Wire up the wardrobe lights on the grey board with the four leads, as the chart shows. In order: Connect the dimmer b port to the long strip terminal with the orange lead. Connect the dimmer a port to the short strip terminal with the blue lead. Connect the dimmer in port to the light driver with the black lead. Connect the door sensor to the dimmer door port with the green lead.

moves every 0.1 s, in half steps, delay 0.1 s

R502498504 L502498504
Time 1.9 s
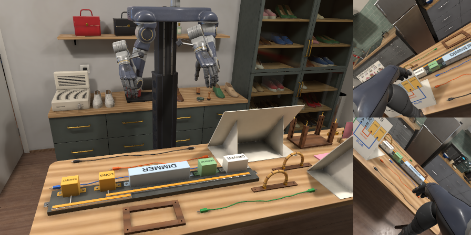C524 R447609569500600500543500410096t515488623i521606624m504606625r487607622l472604602e438617639 L535587548500600500456500590096t515512623i521394624m504394625r487393622l472396602e554585624

Lm500502500
Li498500500m500519499r500511501l500502501
R500498502 Li496500500m500544485r500542494l502524507
Li495500500m501554462r502563467l506554496
Lm502539457r503549448l507560467
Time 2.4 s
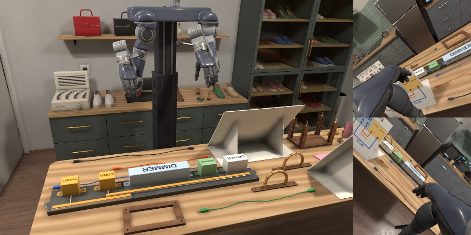C524 R447609569500600500543500410096t515488623i521606624m504606625r487607622l472604602e438617639 L535587548500600500456500590090t515512623i519395624m504418622r487412622l472404606e554585624

Li498500500m502516471l505536455
Lm501503489l501509467
Lm500501494r500500496l500499486
Lm500500495r500500498l500499496
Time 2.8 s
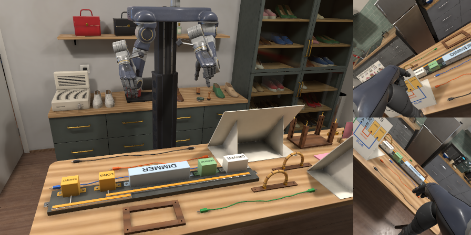C524 R447609569500600500543500410096t515488623i521606624m504606625r487607622l472604602e438617639 L535587548500600500456500590071t515512623i515395624m506456579r490461571l479462565e554585624

Rm500498500 Lr500499496l500499497
Ri498500500m500481499r500489501l500498501
Ri496500500m500456485r500458494l502476507 Lr500500498
Ri495500500m502446462r502437467l506446496 Lr500500499
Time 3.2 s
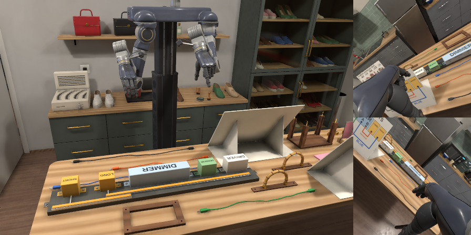C524 R447609569500600500543500410096t515488623i521606624m504600625r487604622l472604603e438617639 L535587548500600500456500590072t515512623i515394624m506456574r490460567l478461560e554585624

Rm502461457r503452448l507440467
Ri498500500m502484471l505464455
Rl501491466
Rm500499494l500501486
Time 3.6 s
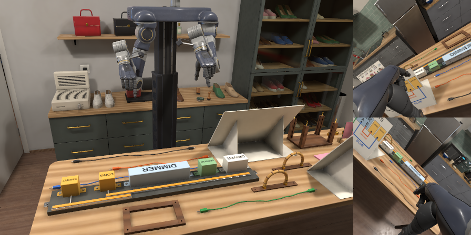C524 R447609569500600500543500410071t515488623i516604624m506544581r490540574l479537575e438617639 L535587548500600500457500590072t515512623i515394624m506456574r490460566l478461560e554585624

Rt500501500i500499500m500500495r500500495l500501495 Lt500499500i500501500
R510506496498500502500t500509501i500491501 L508510508500500498500t500491502i500509502
R520518487496500506500t500514501i500488501e534508501 L517526519502500494500t500487501i500512501
R535530479496500512500t500515501i500485501l500500499e548510505 L533546531504500488500t500486501i500515501
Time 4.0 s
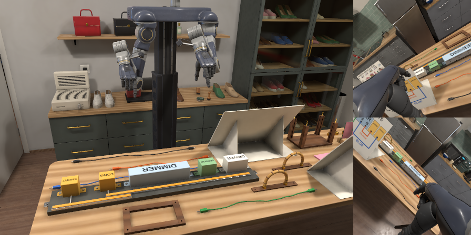C524 R447610569500600500543500410066t515491624i515601625m506543574r490540567l479539560e439617639 L535588549501600500457500590067t515509624i515398625m506456574r490460566l478461560e554586625

R549542469494500514500t500513500i500486500 L545560539506500484500t500489500i500512500
R553548464492500516500t500513500i500487500 L549568544508500484500t500489500i500512500
R553548464492500516500t500513500i500488500 L547570545509500482500t500488500i500512500
R553548462492500516500t500512500i500488500 L547570545509500482500t500489500i500512500
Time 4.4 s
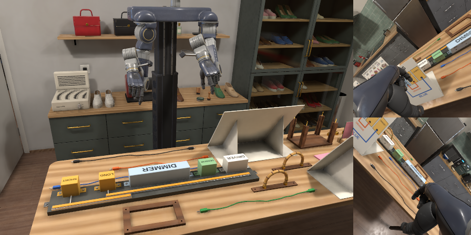C524 R456619561490599496543501410038t515509624i515582625m506543574r490540566l478539560e450619642 L544601556511599505457500590041t515493625i515416625m506456574r490460566l478461560e559595633

R551548462490500516500t500510500i500488500 L547570545509502482500t500490500i500512500
R547542467492500514500t500509500i500495500 L541562539508502484500t500491500i500505500
R539534475494500512500t500504500i500495500 L533550531506500488500t500491500i500505500
R523520483494500508500t500503500 L521530521502500492500t500497499i500507499
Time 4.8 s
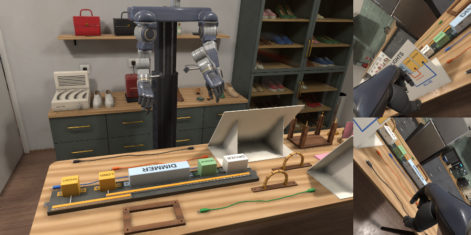C524 R467629553479597491543501410018t515523624i516569625m506543574r490540566l478539560e454619644 L555616566524596511457500590021t515479625i515430626m506456574r490460566l478461560e563605644

R508508494t500503499i500496499 Lt501484495i502521494m500500498r500499498l501500498
Rt501512497i501488497m500500498r500501498l501501498 Lt500495499i500505499m499500500r500499500l501500500
Rt500503499i500497499m500501500r500501500l501500500 Lt501486497i502509497m500500498r500500498l500500498
Rt500507498i500493498m500500498r500500498l500500499 L500500502t499506502i498490503m500500501r500500501l500500501
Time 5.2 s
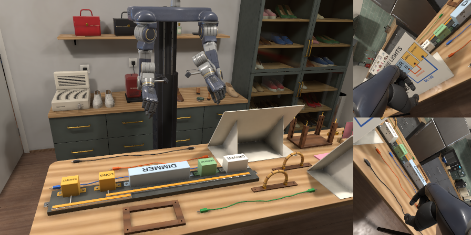C524 R470632550475596488543500410009t516529623i516563624m506543573r490540565l479539559e454619645 L558620568527595512457500590001t516467622i517444622m506457573r490459565l479461559e564607648

Rt499495502i499506502m500500502r500500501l500500501
Ri499506502l500500501
R500496504 L502498504t500503501
hold
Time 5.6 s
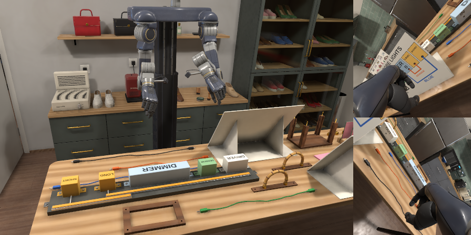C524 R470632550475596488543500410009t515529624i515564625m506543574r490540566l479539559e454619645 L558620568527595512457500590011t515472624i515435625m506456574r490459566l479461560e564607648

R500498504 Li500499500
hold
hold
B501499500
B505494497
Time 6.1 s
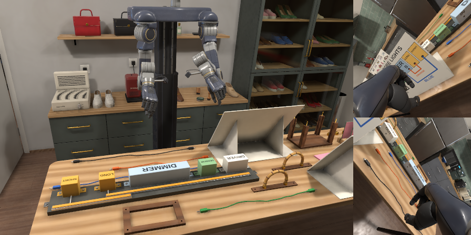C524 R470632551475596488543500410012t515527625i515566625m506544575r490541566l479539560e454619645 L558620568527595512457500590012t515473624i515434625m506456574r490459566l479461560e564607648

L500500502 B512486492
B521477488
B529468484
B534461480
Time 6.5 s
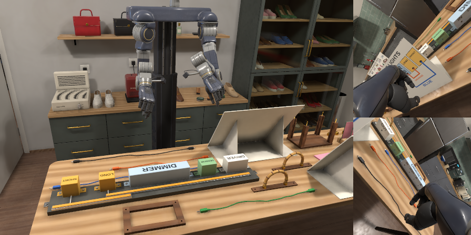C524 R465631545475596488541499409012t515527625i515566625m506544575r490541566l479539560e450619638 L553619561527596511459501591012t515473624i515434625m506456574r490459566l479461560e560607639

B538456478
B540453477
B540452476
B539454476
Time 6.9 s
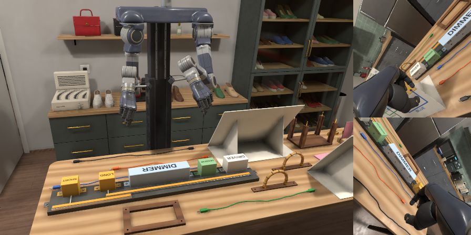C524 R445632523474596490535500406012t515527625i515566625m506544575r490541566l479539560e437619619 L534620533528595510465500594012t515473624i515434625m506456574r490459566l479461560e547607612

B537458478
B532463481
B526470485
B519479489
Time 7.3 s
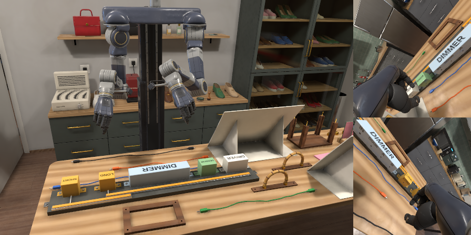C524 R423632504474596492529500404012t515527625i515566625m506544575r490541566l479539560e423619600 L513620508529595508472500596012t515473624i515434625m506456574r490459566l479461560e532607586

B511488494
hold
hold
hold
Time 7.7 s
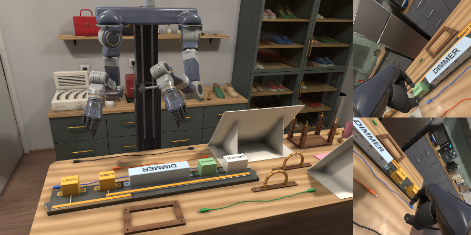C524 R416632498474596493527500404012t515527625i515566625m506544575r490541566l479539560e419619594 L506620500529595508474500597012t515473624i515434625m506456574r490459566l479461560e526607578

hold
hold
hold
hold
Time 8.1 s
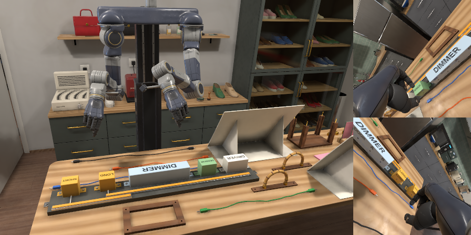C524 R417632499474596493527500404012t515527625i515566625m506544575r490541566l479539560e418619594 L507620501529595508474500597012t515473624i515434625m506456574r490459566l479461560e526607578

hold
hold
hold
R510510501498500502500 L516514512502500498500
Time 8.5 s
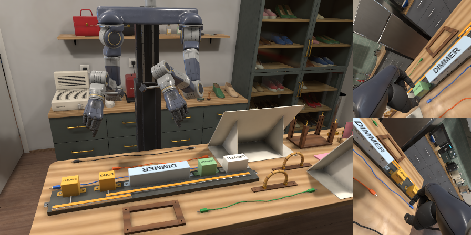C524 R417632499474596493527500404012t515527625i515566625m506544575r490541566l479539560e418619594 L507620501529595507474500597012t515473624i515434625m506456574r490459566l479461560e526607578

R522522497499500506500 L531530522501500494500
R534534497497500508500 L545548530501500492500
R540544498497500510500 L554562537503500490500
R542548498497500510500 L556568540504500487500
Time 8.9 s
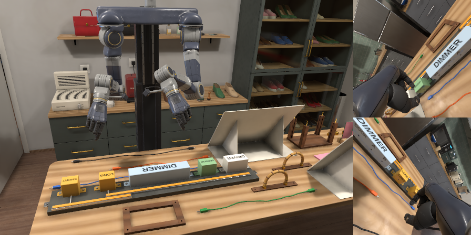C524 R421637498470595492527500404012t515527625i515566625m506544575r490541566l479539560e422619597 L513626505533594508474500597012t515473624i515434625m506456574r490459566l479461560e528611585

R540548496496500511500 L556568540504500487500
R540550496496500511500 L554570537502500488500
R538552496496500511500 L552570535502500488500
R536552497497500508500 L552572537502500488500
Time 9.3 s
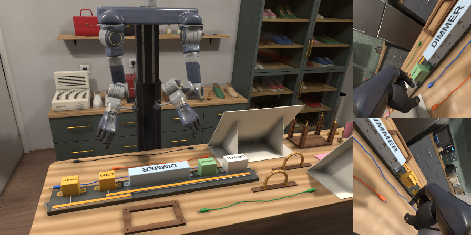C524 R430648497462592490527500404012t515527625i515566625m506544575r490541566l479539560e426619600 L525642513541590511474500597012t515473624i515434625m506456574r490459566l479461560e530617601

R534550497497500508500 L552572537502500488500
R530546496497500508500 L543564530503500490500
R526540496497500507500 L534554525503500492500
R518528497497500505500 L525540519501500494500
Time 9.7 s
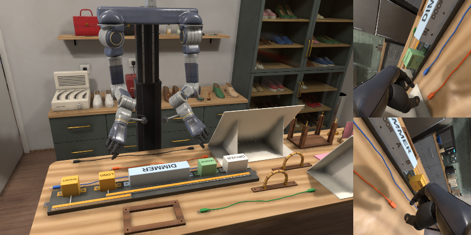C524 R437659495456589488526500404012t515527625i515566625m506544575r490541566l479539560e423619598 L537657520549586513474500597012t515473624i515434625m506456574r490459566l479461560e527619614

R510518501499498504500 L516528512
R505508503 L507512507500500498500
R500502502500500500500
hold
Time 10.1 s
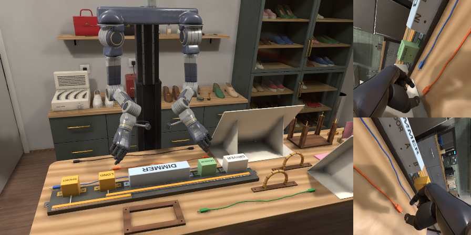C524 R440664495453587487527500404012t515527625i515566625m506544575r490541566l479539560e419619596 L541664523551585514474500597012t515473624i515434625m506456574r490459566l479461560e526619618

hold
hold
hold
L500498500
hold
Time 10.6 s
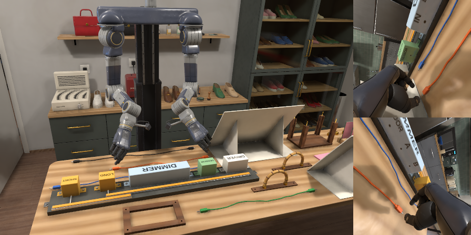C524 R440664495453587487527500404012t515527625i515566625m506544575r490541566l479539560e419619595 L541664523552585514474500597012t515473624i515434625m506456574r490459566l479461560e526619618

hold
L498498502
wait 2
R499516504500502500500t500501500i500499500 L500516500t500496499i500502499
R501532504t500502500 L502534500500498500500t501492498i501507498m500500498r500500498l500500498
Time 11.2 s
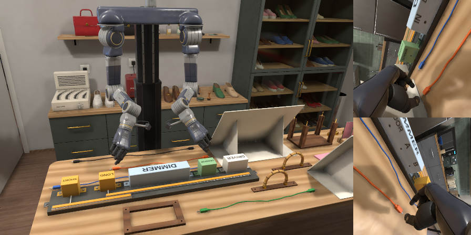C524 R440664495453587487527500404012t515527625i515566625m506544575r490541566l479539560e419619595 L540664523552585514474500597012t515473624i515434625m506456574r490459566l479461560e526619618

R500536502500502500500t501507499i501495499m500500499l500500499 L502538500500496500500t500498500i500501500m500500501r500501500l500501500
R500534502t500501500i500499500l501500500 L500534500t500495499i500505499m500500499r500500499l500500499
R498526502500502500500t500505499i500495499m500500499r500500499l500500499 L498528500t501490497i502510497m500500497r500500497l500500497
R498518502t500501500i500498500m500500501r499500500l500500501e486500490 L498518502t500500501i500499501m500500501r500500501l500500501
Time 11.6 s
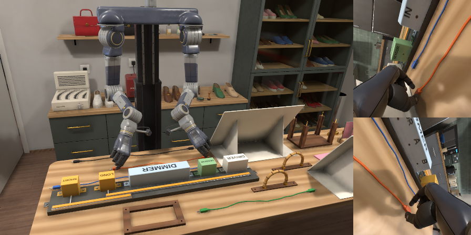C524 R440672495453587488525500403007t515531624i516563625m506543574r490541566l479539559e418619594 L541672522551585515472500596003t515466623i516440624m506456573r490460565l479461559e526619616

R500510502t500504499i500497499m500501500l499500500e489500492 L498510502t500502501i499496501m500500502
R500506502t500499501i500500501m500500501r500500501l500500501e493500497 L500510502t502496499i500502499m500500501r500499500l501500500
Rt500503499i500498499m500500499r501500500l501500499e496500499 Lt501492498i501507498m500500497r500500497l501500497
Rt501508498i501493498m500500497r500500497l501500498 Lt501491497i501508498
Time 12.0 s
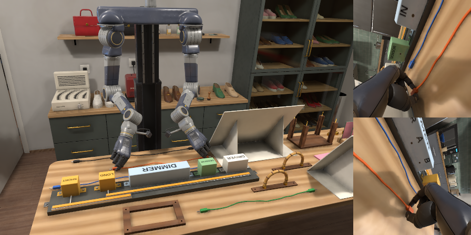C524 R440674495453587488525500403003t515533624i516560625m506544574r490540566l478539560e416619593 L540674522551585515472500596002t515465623i516440624m506456573r490459565l479461558e526619616

Rt501509497i501491497m500500497l501500497 Lt501492498i501508498m500500497r500500497l500500497
Rt501508498m500500497r500500497 Lt502491497i502509497m500500497r500500497
Rt502513496i503486496m500500497r500500497l501500497 Lt502490497i502510497m500500497r500500497l500499498
Ri503485495m500500497 Lt502488496m500500497r500500497l501499498
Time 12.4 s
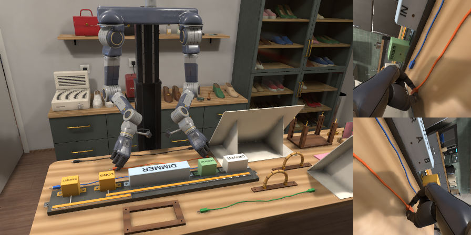C524 R440674495453587487525500403000t515536623i516559624m506544571r490540563l479539557e416619592 L541674522551585514472500596000t515464623i516441624m506456569r491460561l479461555e526619616

Rt502513496m500500497r500500497l500500498 Lt502487496i502512496m500500497
Rt501514495m500500497r500500497l500500498 Lm500500497r499499498l500499498
Ri502485494m500500497l500500498
Rm500500497r500501498l500501498 Lt502487496i502513496m500499498r500499498
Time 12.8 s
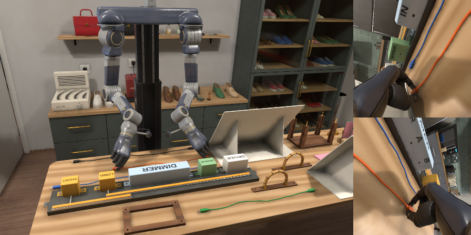C524 R440673495453587487525499403000t515537623i516559625m507544567r490540559l479539554e416619592 L541674522551585514472501596000t515464623i516442624m507456565r490459558l479459552e526619616

L498502502
R498500502500496500500t503513495m500501497r500501498l500501499 L490496497500506500500m500499498r500499499l500499499
R496494499500490500500 L476490491500512500500
R493490493500482500500e547498533 L459480482498518500500t501489496i501510496r499498499
